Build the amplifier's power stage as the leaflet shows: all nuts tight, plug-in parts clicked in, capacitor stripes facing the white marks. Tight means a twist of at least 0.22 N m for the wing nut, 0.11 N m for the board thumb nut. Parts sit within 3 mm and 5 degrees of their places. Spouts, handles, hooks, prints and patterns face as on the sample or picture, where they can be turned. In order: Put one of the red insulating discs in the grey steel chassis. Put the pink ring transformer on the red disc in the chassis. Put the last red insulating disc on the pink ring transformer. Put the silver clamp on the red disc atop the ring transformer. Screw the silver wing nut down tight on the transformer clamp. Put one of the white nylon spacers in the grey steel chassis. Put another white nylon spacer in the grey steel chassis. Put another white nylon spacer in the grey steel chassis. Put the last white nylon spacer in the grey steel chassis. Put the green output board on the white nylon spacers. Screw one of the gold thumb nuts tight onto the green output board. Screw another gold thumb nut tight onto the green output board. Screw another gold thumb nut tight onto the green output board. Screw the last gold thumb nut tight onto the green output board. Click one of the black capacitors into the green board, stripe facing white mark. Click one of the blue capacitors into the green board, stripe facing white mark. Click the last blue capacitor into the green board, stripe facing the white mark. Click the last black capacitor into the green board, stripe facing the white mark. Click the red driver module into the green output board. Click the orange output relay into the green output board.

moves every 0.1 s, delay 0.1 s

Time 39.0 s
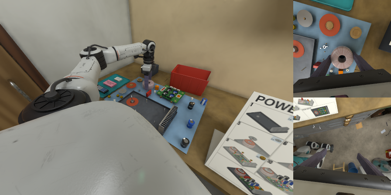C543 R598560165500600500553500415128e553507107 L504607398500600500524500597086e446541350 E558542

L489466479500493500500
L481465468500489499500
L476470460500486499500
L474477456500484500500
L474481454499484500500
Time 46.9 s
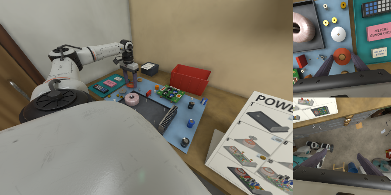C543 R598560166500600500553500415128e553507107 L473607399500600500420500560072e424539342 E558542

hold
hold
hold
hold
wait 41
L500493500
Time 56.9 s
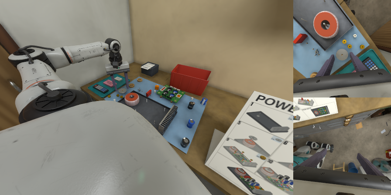C543 R598560166500600500553500415128e553507107 L459603382501600499406501465065e407536328 E558542

L501500500
hold
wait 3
L501500500
hold
hold
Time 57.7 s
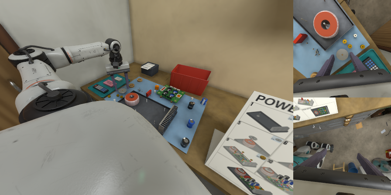C543 R598560166500600500553500415128e553507107 L460603382501600500406501465065e407536328 E558542

hold
L499504500
L499508499
L499510499
L500509500
hold
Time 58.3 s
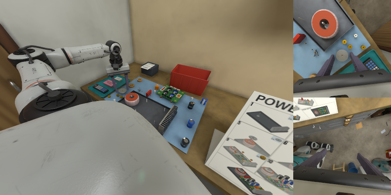C543 R598560166500600500553500415128e553507107 L460606381501600500406501465065e407536328 E558542

hold
L500500500500500500460
L500500500500500500460
L500500500500500500460
L500500500500500500460
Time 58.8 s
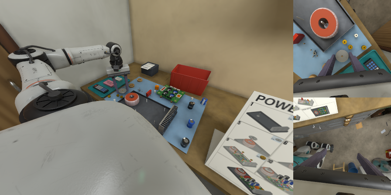C543 R598560166500600500553500415128e553507107 L460607382501600500406501465054e407536328 E558542

L500500500500500500490
L500500500500500500490
L500500500500500500490
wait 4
L500490500
L501479499
L505474493500497500500
L511474486500493500500e500505501
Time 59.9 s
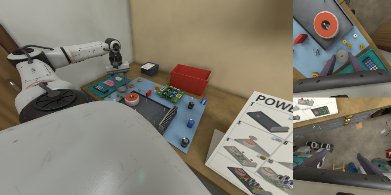C543 R598560166500600500553500415128e553507107 L460602381501600500406501465053e406536328 E558542

L518477477500489500500e501505501
L523480470499486500500
L524483467499484501500
L526486467499484500500
L525492468499485500500
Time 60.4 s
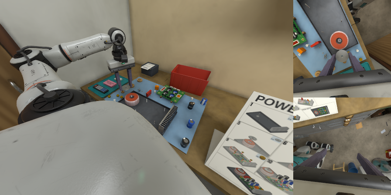C543 R598560166500600500553500415128e553507107 L469590368500600501416501445053e407537328 E558542

L522499471499487500500
L514506482499491499500
L506509492499496499500
L501507498
hold
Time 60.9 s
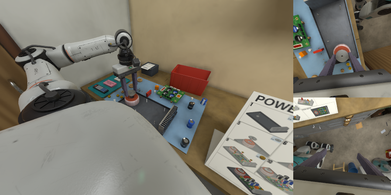C543 R598560166500600500553500415128e553507107 L479591356500600500429500430053e409537330 E558542

L500500500
hold
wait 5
L500503500
L500506500
L499507500
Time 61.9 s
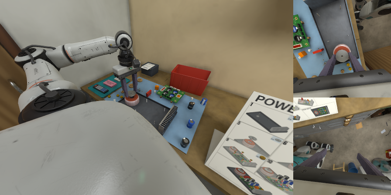C543 R598560166500600500553500415128e553507107 L479592356501600500429500430053e409536330 E558542

L500507500
L500507500
L500507500
L500507500
L500506500
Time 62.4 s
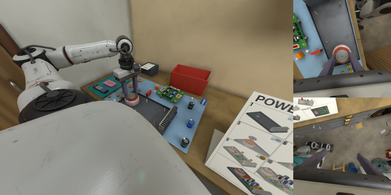C543 R598560166500600500553500415128e553507107 L479596356500600500428500430053e408536330 E558542

hold
hold
hold
L500500500500500500510
hold
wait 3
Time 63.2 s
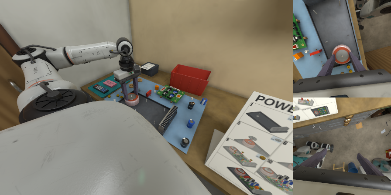C543 R598560166500600500553500415128e553507107 L479597356500600500429500430063e408536330 E558542

hold
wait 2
L500492500
L500485502500499500492e503504503
L502480508500495500500
L505480515500490500482
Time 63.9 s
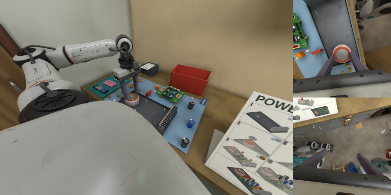C543 R598560166500600500553500415128e553507107 L479594356500600500429500430063e409537330 E558542

L507488521500486500500
L508497525500483500494
L509502528500482500500
L509506528500482500500
L509510527501482500500
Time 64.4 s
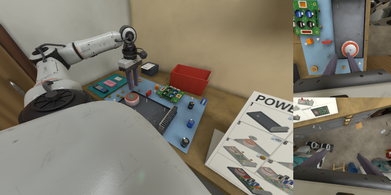C543 R598560166500600500553500415128e553507107 L483589368501600499450500413039e416537337 E558542

L509514528501482501500
L508518528500482501500
L508521526501484500500
L505520517501489499500
L503516508501494500500
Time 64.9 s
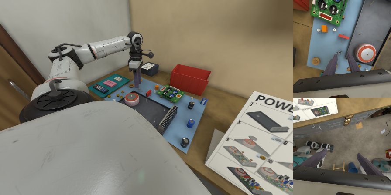C543 R598560166500600500553500415128e553507107 L487597383500600499482499402039e425538343 E558542

L501509503501498500500
hold
hold
L500500499
L500501500
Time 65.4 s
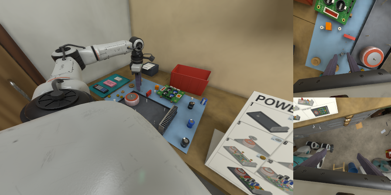C543 R598560166500600500553500415128e553507107 L488602385500600500487500401039e426539343 E558542

L500507500
L500513499
L500514499
L499511500
L500506500
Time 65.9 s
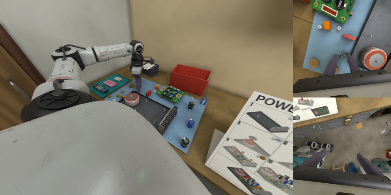C543 R598560166500600500553500415128e553507107 L488606385500600500487500401039e426539343 E558542

L500502500
hold
L500500500500500500461
hold
hold
hold
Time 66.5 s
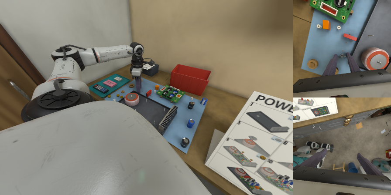C543 R598560166500600500553500415128e553507107 L488608385500600500487500401036e426539343 E558542

hold
hold
L500487500
L500475498
L496470488500499500500
L492470476
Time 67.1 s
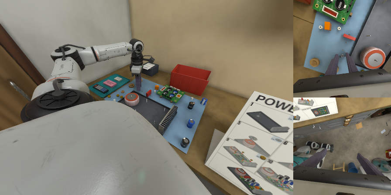C543 R598560166500600500553500415128e553507107 L488602385500600500487500401031e425539343 E558542

L488473464499498500500
L485477456499497500500e477497484
L485482453499497500500e475500481
L486488454499498500500e479501482
L490499468498498501500
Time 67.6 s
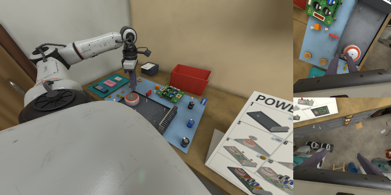C543 R598560166500600500553500415128e553507107 L482588365501600501491501400031e414537335 E558542

L494509484
L498509494
hold
hold
L500503500
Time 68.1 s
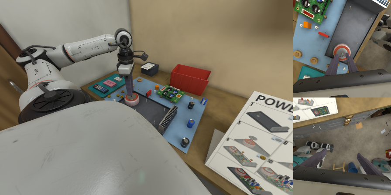C543 R598560166500600500553500415128e553507107 L478590356500600500493500400031e409537331 E558542

L501506500
L500507500
L500508500501500499500
L500508499
L500506500
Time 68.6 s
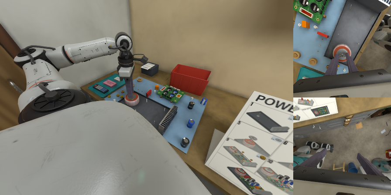C543 R598560166500600500553500415128e553507107 L479593356501600500493500400031e409537330 E558542

L500504500
L500502500
hold
hold
L500502500500522500500
L500502500500543500500
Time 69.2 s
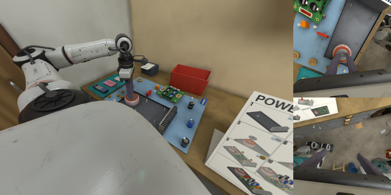C543 R598560166500600500553500415128e553507107 L479594356501600501489501401031e408536330 E558542

L500502500500551500500
L500502499500552500500e501503501
L500502499500552501500
L500502499500552501500
L500502499500552500500
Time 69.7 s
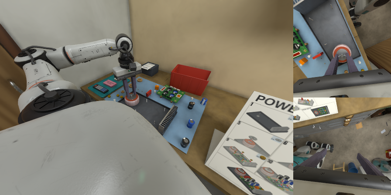C543 R598560166500600500553500415128e553507107 L479594356500600500412500452031e409537330 E558542

L500502499499552500500
L499502499499552500500e501503501
L499502499500552500500
L499502499500552501500
L499502499500552501500
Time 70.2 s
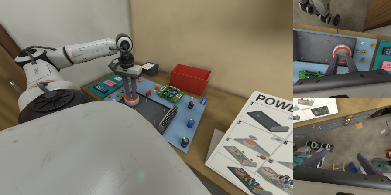C543 R598560166500600500553500415128e553507107 L479594356500600500411500545031e409537330 E558542

L499502499500551501500e500502501
L498502499500551501500
L498502499500552501500
L498502499500552501500
L498502500500552501500e500503501
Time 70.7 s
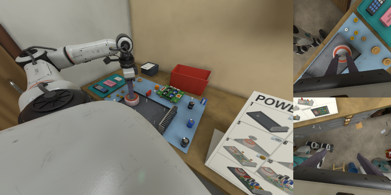C543 R598560166500600500553500415128e553507107 L479594356500600500487500599031e409537330 E558542

L498502500500552501500
L498502500500552501500
L498502500500552501500
L498502500501552500500
L499502501501552500500e500502500
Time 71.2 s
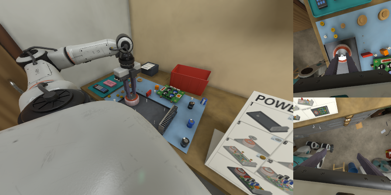C543 R598560166500600500553500415128e553507107 L479594356500600500575500566031e409537331 E558542

L499502501500552501500
L499502501500551501500
L499502501501551500500
L499502501501552500500e500502500
L500502501500552501500
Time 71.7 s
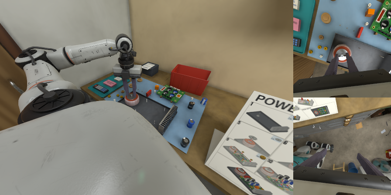C543 R598560166500600500553500415128e553507107 L479594356501600500597500476031e408538330 E558542

L500502501500550500500
L500502501501541500500
L500502501501531500500
L500502501500520500500
L500502500500511500500
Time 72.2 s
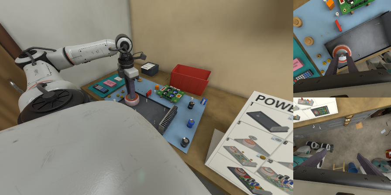C543 R598560166500600500553500415128e553507107 L479594356501600500554500416031e408538330 E558542

L500502500500506500500
Le501504502
hold
hold
L501502500500500500510
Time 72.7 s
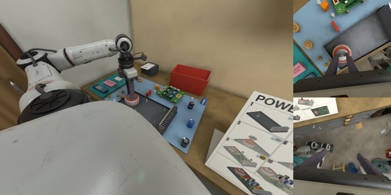C543 R598560166500600500553500415128e553507107 L479594356501600500548500412031e409539330 E558542

L501502500500500500509
hold
hold
hold
L500501500
L500502500500496500500
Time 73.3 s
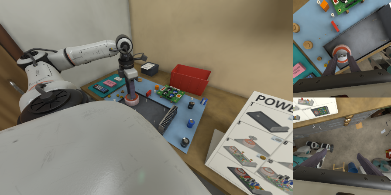C543 R598560166500600500553500415128e553507107 L479595356501600500548500412040e409539330 E558542

L500502500500478500500
L500501500500459500500
L499500500500450500500
L499500500500449500500
L500500500500449500500e500502501
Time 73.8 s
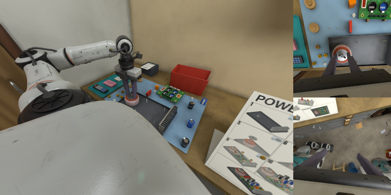C543 R598560166500600500553500415128e553507107 L479595356500600501590500456040e408538330 E558542

L500500500500448500500
L500500501500448500500
L500500500500448500500
L500500500500449500500e502501502
L500500500500449500500
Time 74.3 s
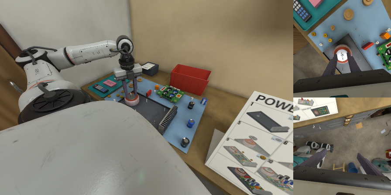C543 R598560166500600500553500415128e553507107 L479595356499600501586500551040e409537330 E558542

L500500500500448499500
L500500500500448499500
L500500500500449500500e501500501
L500500500500449500500
L501500500500448500500
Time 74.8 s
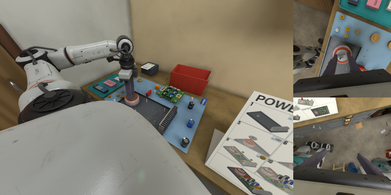C543 R598560166500600500553500415128e553507107 L479595356499600500506500600040e409537330 E558542

L500500499500448500500e501501501
L500500500500449500500
L500500500500449500500
L500500500500448500500
L500500500500448500500e499502500
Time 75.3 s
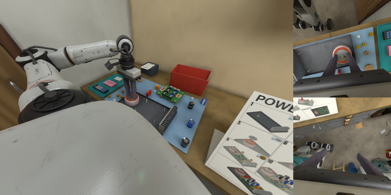C543 R598560166500600500553500415128e553507107 L479595356500600499420500560040e409537330 E558542

L500500500500449500500
L500500500500449500500
L500500500500448500500
L500500500500452500500
L500500500500470500500
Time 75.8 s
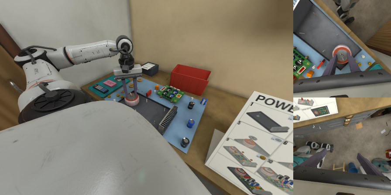C543 R598560166500600500553500415128e553507107 L479595356500600499405500468040e409537330 E558542

hold
hold
L500500500500500500460
hold
hold
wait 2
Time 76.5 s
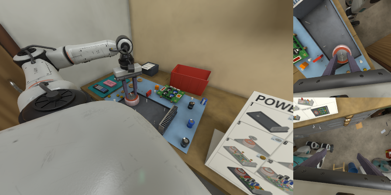C543 R598560166500600500553500415128e553507107 L479595356500600499412500452029e408536330 E558542

hold
hold
hold
L500500500500504500500
L500500500500523500500e500504501
L500501500500543500500
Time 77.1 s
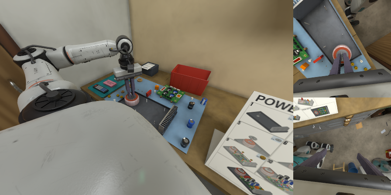C543 R598560166500600500553500415128e553507107 L479595356501600499411500454012e408536330 E558542

L500500500500551500500
L500500500500553500500
L500500500500553500500e499502500
L500501500500553500500
L500501500500553500500
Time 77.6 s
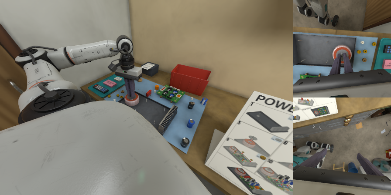C543 R598560166500600500553500415128e553507107 L479595356500600499414500551012e409537330 E558542

L500501500500553500500
L500501500500554500500e500503501
L500500500500554500500
L500501500500553500500
L500501500500553500500
